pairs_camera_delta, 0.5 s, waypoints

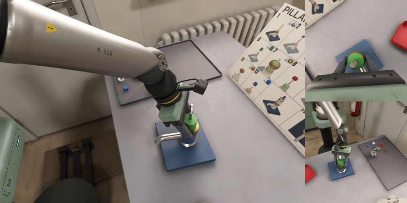R 106 67 497, 50 64 58, -27 75 -60, 54. Base. Camera 530, -9 -64 -76

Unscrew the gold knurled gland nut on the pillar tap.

position x=+1 y=+1 z=+1 rotation rx=-4.0 ry=-28.9 rz=-34.0 grip=-10 | base forward=+0 left=+0 turn_left=+0.0
